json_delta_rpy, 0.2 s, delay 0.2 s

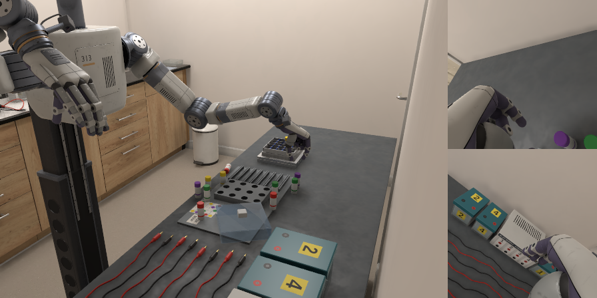R 444 -376 423, 0 0 -100, 100 0 0, 96, tips 15 -12 123, 21 106 124, 4 106 125, -13 107 122, -28 104 102. L 675 343 108, 0 -1 -100, -77 -64 1, 18, tips 15 -24 124, 15 -70 125, 7 -44 74, -10 -40 66, -22 -39 60. Base. Camera 985 -832 632, -42 82 -38, 89 45 -1

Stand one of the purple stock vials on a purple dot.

{"left": {"position": {"x": 1.1, "y": -2.9, "z": -6.3}, "grip": 0.18}}
